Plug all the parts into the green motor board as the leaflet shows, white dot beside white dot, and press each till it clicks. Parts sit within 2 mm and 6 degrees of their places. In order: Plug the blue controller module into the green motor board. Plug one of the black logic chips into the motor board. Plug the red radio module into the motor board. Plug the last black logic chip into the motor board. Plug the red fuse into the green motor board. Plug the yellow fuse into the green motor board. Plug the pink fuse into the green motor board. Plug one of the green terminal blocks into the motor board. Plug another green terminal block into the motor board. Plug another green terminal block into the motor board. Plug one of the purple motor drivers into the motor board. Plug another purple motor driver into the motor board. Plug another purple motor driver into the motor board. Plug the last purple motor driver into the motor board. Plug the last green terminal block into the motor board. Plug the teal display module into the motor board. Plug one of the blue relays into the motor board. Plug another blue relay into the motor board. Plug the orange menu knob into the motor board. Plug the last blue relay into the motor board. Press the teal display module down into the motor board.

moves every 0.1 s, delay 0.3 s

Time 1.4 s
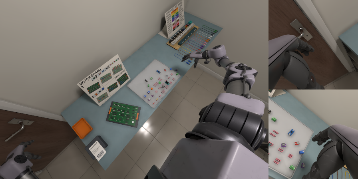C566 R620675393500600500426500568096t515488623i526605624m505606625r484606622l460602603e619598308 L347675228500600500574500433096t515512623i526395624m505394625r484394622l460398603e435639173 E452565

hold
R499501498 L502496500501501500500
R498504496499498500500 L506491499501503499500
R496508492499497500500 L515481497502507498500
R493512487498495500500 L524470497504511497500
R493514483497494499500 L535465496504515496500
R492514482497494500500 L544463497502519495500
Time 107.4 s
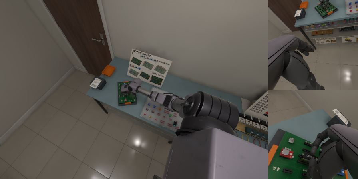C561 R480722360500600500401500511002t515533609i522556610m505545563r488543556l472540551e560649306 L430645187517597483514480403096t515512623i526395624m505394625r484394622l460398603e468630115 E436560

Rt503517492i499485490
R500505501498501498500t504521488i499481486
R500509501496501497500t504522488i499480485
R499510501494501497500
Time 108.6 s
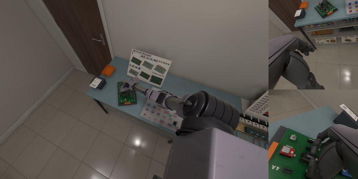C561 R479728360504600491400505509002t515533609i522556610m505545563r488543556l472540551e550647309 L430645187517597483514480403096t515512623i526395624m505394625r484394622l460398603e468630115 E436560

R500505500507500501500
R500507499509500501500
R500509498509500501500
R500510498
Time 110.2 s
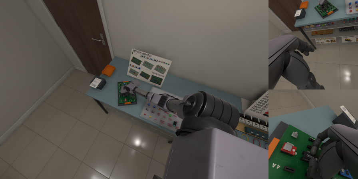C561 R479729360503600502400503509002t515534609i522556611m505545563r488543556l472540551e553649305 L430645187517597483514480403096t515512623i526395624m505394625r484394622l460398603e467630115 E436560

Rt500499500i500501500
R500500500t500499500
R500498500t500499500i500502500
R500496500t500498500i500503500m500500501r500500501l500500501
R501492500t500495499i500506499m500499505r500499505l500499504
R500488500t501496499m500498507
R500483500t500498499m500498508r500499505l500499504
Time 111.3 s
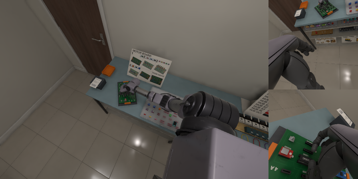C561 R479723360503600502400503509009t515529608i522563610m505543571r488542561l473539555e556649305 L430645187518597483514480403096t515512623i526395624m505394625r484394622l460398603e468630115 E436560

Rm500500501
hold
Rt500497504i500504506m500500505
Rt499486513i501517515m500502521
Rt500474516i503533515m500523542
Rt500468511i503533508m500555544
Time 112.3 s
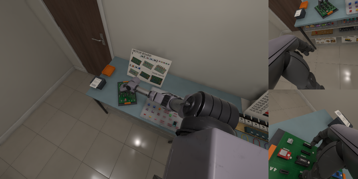C561 R479720360503600502400503509059t515506625i525595626m505564617r489540566l473538559e559649306 L430645187517597483514480403096t515512623i526395624m505394625r484394622l460398603e468630115 E436560

hold
hold
hold
hold
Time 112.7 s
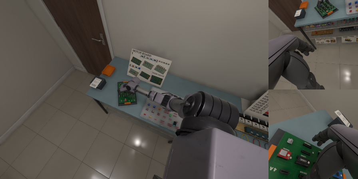C561 R479720360503600502400503509096t515489623i526606624m505603626r489540566l473538559e559649306 L430645187518597483514480403096t515512623i526395624m505394625r484394622l460398603e468630115 E436560

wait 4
R506493494500495501500t500508502i500498501m500497500
R513488487500490501500t500511501i499494501m500494500
R526491476500481501500t500513501i499491501m500491500
R534497466499474501500t500512500i499490500m500489500
R539500461498470502500t499511500i499491500m500489500
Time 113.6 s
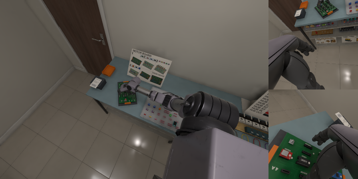C561 R481718358502600503400502504096t515492624i526604625m505605625r489540566l473538559e560649306 L430645187517597483514480403096t515512623i526395624m505394625r484394622l460398603e468630115 E436560

R541500459498468502500t499511500i499490500m500489500
R541500459497468502500t500512500i499490500m500489500
R541500459497468501500t500512500i499489500m500489500
R541500459497467501500t500511500i499489500m500489500
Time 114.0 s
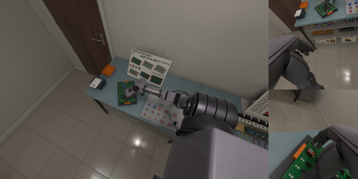C561 R495717344499600503406500467070t515507624i525592625m505592625r489540566l473538559e577645307 L430645187518597483514480403096t515512623i526395624m505394625r484394622l460398603e468630115 E436560

R542501459497467501500t500509500i499489500m500489500
R541502460497468501500t500502500i499489500m500489500
R537504463497470500500t500502500i499495500m500495500
R529509470497477500500t500499500
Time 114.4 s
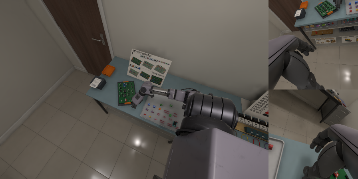C561 R512717327497600499431497427042t515521624i523578626m505578625r489540566l473538559e590638309 L430645187518597483514480403096t515512623i526395624m505394625r484394622l460398603e468630115 E436560

R518515481498485500500t501507499i500497499m500498499r500500499l500500499
R509519491499492499500t500501500i500497500m500499500r500499500l500500501
R502518497t500501500i500498500r500499500l500500501
R500512500t500507498i500496499m500496499r500500499l500500499
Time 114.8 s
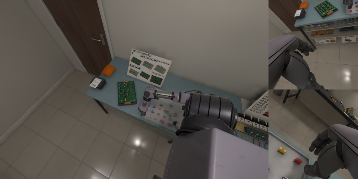C561 R525719313497600495460494408033t515523624i523571626m505571625r489540566l473538559e597637305 L430645187518597483514480403096t515512623i526395624m505394625r484394622l460398603e468630115 E436560

Rt499500500i500500499m500499500r500501500l500500499
Rt500499500i500501500
Rt500496501i500502501r500500501l500500501
R500501500t500500501m500499501
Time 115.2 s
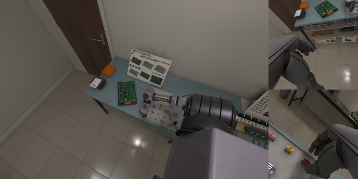C561 R528726311498600494467494406024t515529623i522567625m505568624r489540565l473538559e593642300 L430645187517597483514480403096t515512623i526395624m505394625r484394622l460398603e468630115 E436560

R500503500500502500500t500504500i500496500m500496500
R500506501500503500500t500505500i500495500m500495500
R500509501t500502500i500497500m500498500
R500511500t501507498i500497499m500497499r500500499l500500499
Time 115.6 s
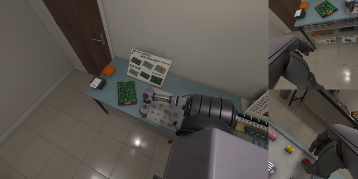C561 R528726311498600494467494406028t515526624i522569625m505568625r489540566l473537559e593642300 L430645187517597483514480403096t515512623i526395624m505394625r484394622l460398603e468630115 E436560

R500508499t500500501i500499500m500499500r500499500l500500499
R501504500t500502500i500499500m500498500r500500499
Rt500507498i500496499m500496499r500500498l500500499
Rt500501500i500499500m500499500r500501500l500500501
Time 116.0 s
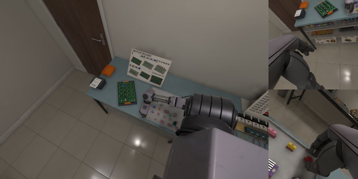C561 R528730311498600494464494407016t515532624i522563625m505563625r489540566l473538559e591643298 L430645187517597483514480403096t515512623i526395624m505394625r484394622l460398603e468630115 E436560

Rt500498500m500501500r500500501
Rm500502501
Rt500499501m500499501
Rt500503500i500496500m500496500
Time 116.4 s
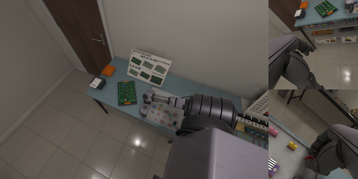C561 R528730311498600494464494407011t515535623i522561625m505561625r489540565l473537559e591644298 L430645187517597483514480403096t515512623i526395624m505394625r484394622l460398603e468630115 E436560

Rt500504500m500495500
Rt500505500i500496500m500494500
Rt500504500i500496500m500495500
Rt500504500i500496500m500495500
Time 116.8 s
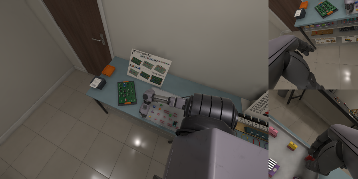C561 R528730311498600494464494407012t515533624i522561625m505560625r489540566l473538560e591644298 L430645187518597483514480403096t515512623i526395624m505394625r484394622l460398603e468630115 E436560

Rt500504500i500495500m500495500
Rt500501500i500499500m500499500
Rt500505498i500498499m500498498r500500499l500500499
R500501500t501510496i500497498m500496497r500500497l500500497
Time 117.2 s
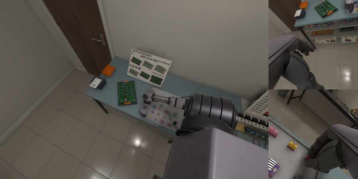C561 R528730311498600494464494407004t515537624i521557625m505555626r489540566l473538560e591644298 L430645187517597483514480403096t515512623i526395624m505394625r484394622l460398603e468630115 E436560

R500500500t501511496i500496498m500495497
R499497500i500495499r500500497
R500491500i500495498r500500497l500500498
R500481500m500495498l500500498
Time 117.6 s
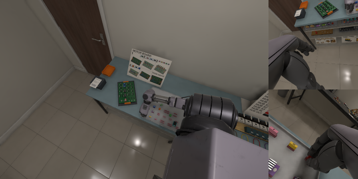C561 R528731311498600494464494407002t515538624i521556625m505554625r489540564l473538558e591644298 L430645187518597483514480403096t515512623i526395624m505394625r484394622l460398603e468630115 E436560

R500472502500501500500r500500497l500500498
R497471507500505500500r500501497l500500498
R492477513500510500500
R485487524499518501500r500501498l500501498
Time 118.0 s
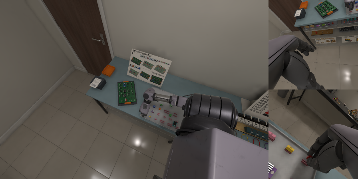C561 R528725311498600495464494407001t515539624i521556625m505554625r489540561l473538555e593641300 L430645187518597483514480403096t515512623i526395624m505394625r484394622l460398603e468630115 E436560

R478495534499525501500
R475499541500529500500r500501498l500501498
R474500541500530500500
R474501542500531501500
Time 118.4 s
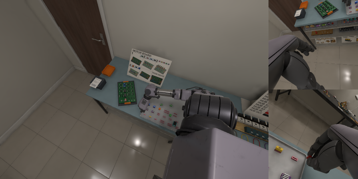C561 R523716319497600495447494416001t515539624i521556625m505554625r488541558l473538553e598634308 L430645187518597483514480403096t515512623i526395624m505394625r484394622l460398603e468630115 E436560

R474501542501531501500r500501499l500501499
R475501541501530500500
R475501538501528500500
R481507530501522500500
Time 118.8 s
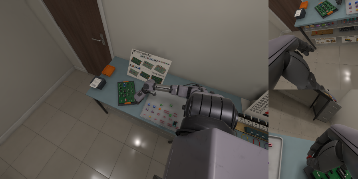C561 R513716334495600496419493442001t515539624i521556625m505554625r488542556l473539552e594633314 L430645187517597483514480403096t515512623i526395624m505394625r484394622l460398603e468630115 E436560

R488512519501515500500
R494510508
R498505503
hold
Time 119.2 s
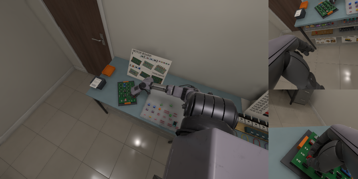C561 R504717350494600498403494477001t515539624i521556625m505554625r488543555l472540551e587637313 L430645187517597483514480403096t515512623i526395624m505394625r484394622l460398603e468630115 E436560

hold
R501506501497499500500t501512496i499494498m500493497r500500501
R501511503493498499500t502522491i499488496m500489494r500500502l500500501
R500511505489498499500t504532484i499483493m500484491r500500501
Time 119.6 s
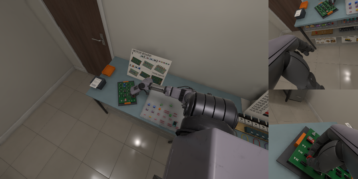C561 R502720352494600499402494483001t515539624i521556625m505554625r488543555l472540551e584639312 L430645187517597483514480403096t515512623i526395624m505394625r484394622l460398603e468630115 E436560

R499508505488499499500
R499506503492500499500m500484491r500500499l500501499
R500505500t504531484
R500504500
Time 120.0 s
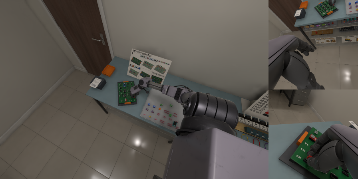C561 R503724353495599490402493481000t515540624i521555625m505553625r488543557l472540552e578640314 L430645187517597483514480403096t515512623i526395624m505394625r484394622l460398603e468630115 E436560

R501504501501500500500
R501505499508500500500
R502505496515500501500
R502505493516500502500i499482492
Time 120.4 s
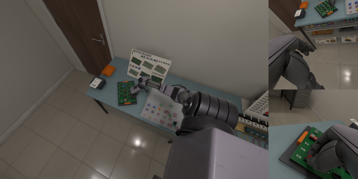C561 R502725354496598483402492482000t515540624i521555625m505553625r488543556l472541551e573640316 L430645187517597483514480403096t515512623i526395624m505394625r484394622l460398603e468630115 E436560

R502504494513500502500
R502504496508500501500
hold
R501503499
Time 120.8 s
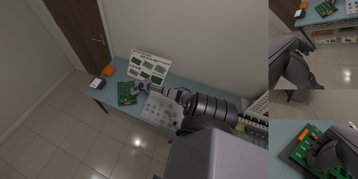C561 R502726353494600501402494480000t515541623i521555625m505553625r488543556l472541551e580641311 L430645187518597483514480403096t515512623i526395624m505394625r484394622l460398603e468630115 E436560

hold
hold
R501505499
R501507498501500500500
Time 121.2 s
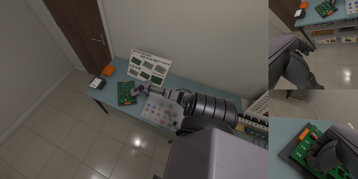C561 R502726353493600505402494480000t515541623i521555625m505553625r488543556l472541551e582642309 L430645187518597483514480403096t515512623i526395624m505394625r484394622l460398603e468630115 E436560

R502509498
R502511498
R502512499
R501512500498501499500
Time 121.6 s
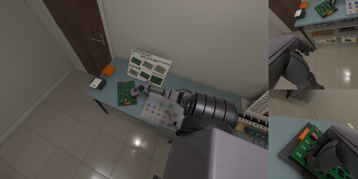C561 R502726353493600506402494480000t515541623i521555625m505552625r488543556l472541551e582642309 L430645187517597483514480403096t515512623i526395624m505394625r484394622l460398603e468630115 E436560

R501511501497501499500
R501507501
R501501500499500500500
R501498500
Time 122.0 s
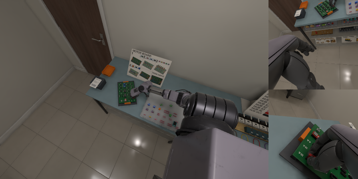C561 R502727352493600506402494480000t516541623i521555625m505553625r488543556l472541551e581643308 L430645187518597483514480403096t515512623i526395624m505394625r484394622l460398603e468630115 E436560

R501496500
R500495500
hold
hold
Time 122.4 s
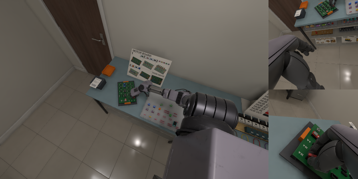C561 R503727353493600504402494480000t515541623i521555625m505552625r488543556l472541551e581642309 L430645187518597483514480403096t515512623i526395624m505394625r484394622l460398603e468630115 E436560

hold
R500499500
hold
R500499500
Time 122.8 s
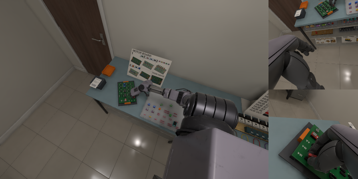C561 R503726353493600504402494480000t515541623i521555625m505553625r488543556l472541551e581642310 L430645187517597483514480403096t515512623i526395624m505394625r484394622l460398603e467630115 E436560

Rt506530484i499483492m500483489
hold
hold
R500497500t504524488i499487494m500487492
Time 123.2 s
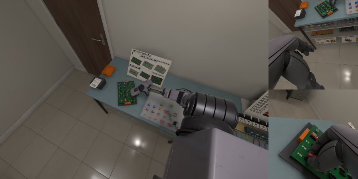C561 R503726353493600504402494480000t515541623i521555625m505553625r488543556l472541551e582642310 L430645187517597483514480403096t515512623i526395624m505394625r484394622l460398603e468630115 E436560

R500493500t503520492i499489496m500489494
R500488500t502516494i499491497m500491495
R500486500t502514495i499492497m500492496
R500491500t502512496m500493496
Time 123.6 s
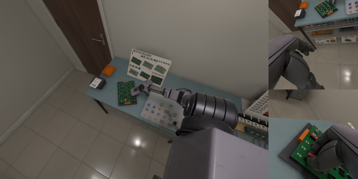C561 R502725353493600504402494480000t516541623i521555625m505552625r488543556l472541551e582641310 L430645187518597483514480403096t515512623i526395624m505394625r484394622l460398603e468630115 E436560

R500497500t502511496i499493497
Rm500494497
Rt501510496i500494498m500495497
Rt501509497
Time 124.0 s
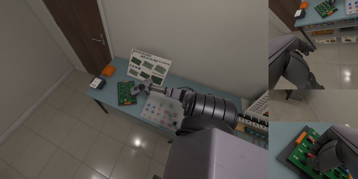C561 R502721353493600504402494480000t516540624i521555625m505552625r488543556l472541551e585639311 L430645187518597483514480403096t515512623i526395624m505394625r484394622l460398603e468630115 E436560

R500496500i500495498
R500493500
R500494500t500509497
Rm500496498
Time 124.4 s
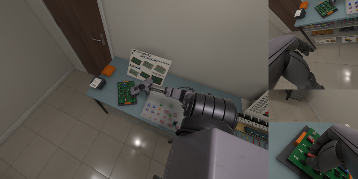C561 R502720353493600504402494480000t516539624i521556625m505552625r488543556l472541551e585639311 L430645187517597483514480403096t515512623i526395624m505394625r484394622l460398603e468630115 E436560

hold
hold
B501499500
B506492502
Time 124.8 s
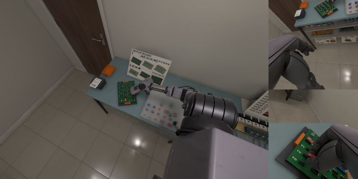C561 R502718353493600504402494480000t516539624i521556625m505553625r488543556l472541551e586638312 L430645187518597483514480403096t515512623i526395624m505394625r484394622l460398603e468630115 E436560

B515481506
B522470510
B524467510
B520473508
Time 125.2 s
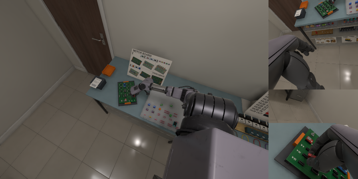C561 R502719353493600503402494480000t516539624i521556625m505553625r488543556l472541551e586638312 L430645188518597483514480403096t515512623i526395624m505394625r484394622l460398603e468630115 E436560

B511486504
hold
hold
hold
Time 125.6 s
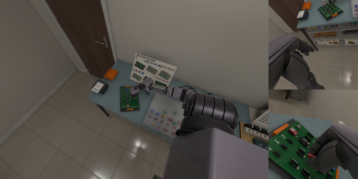C560 R498713359493600504402494480000t516539624i521556625m505553625r488543556l472541551e583633317 L426640193518597483514480403096t515512623i526395624m505394625r484394622l460398603e464625120 E436560

R500499502500500500500
hold
hold
hold
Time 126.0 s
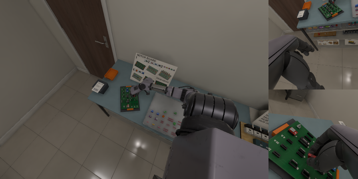C560 R499713358493600504402494480000t516539624i521556625m505553625r488543556l472541551e583633317 L427640192518597483514480403096t515512623i526395624m505394625r484394622l460398603e464625120 E436560

R502499497496500499500
R504499492492500499500
R507499485485501498500
R511500479479501496500
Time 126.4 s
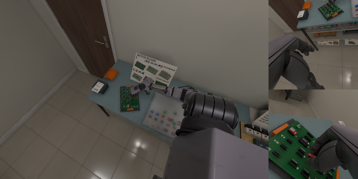C560 R499713357494600503402494480000t516539624i521556625m505553625r488543556l472541551e583633317 L427640192518597483514480403096t515512623i526395624m505394625r484394622l460398603e464625120 E436560

R512500477477501496500
R511501477477502497500
R508504482482501498500
R505507489488500498500
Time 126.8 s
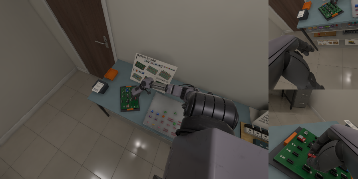C560 R503713349498598479402494483000t516539624i521556625m505553625r488543556l472541551e583631320 L427640192518597483514480403096t515512623i526395624m505394625r484394622l460398603e464625120 E436560

R502509494494500499500
R501510498
R501507500499500500500
R500502500
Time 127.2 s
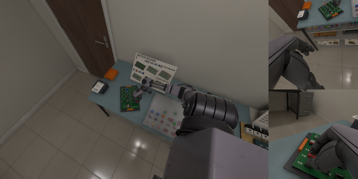C560 R506715342500591459401493486000t516539624i521556625m505553625r488543556l472541551e580632320 L427640192518597483514480403096t515512623i526395624m505394625r484394622l460398603e464625120 E436560

hold
hold
R500506501496500498500t501512495i499494498m500493496
R499511502490500497500t503523490i499489496m500488493r500500501l500499501
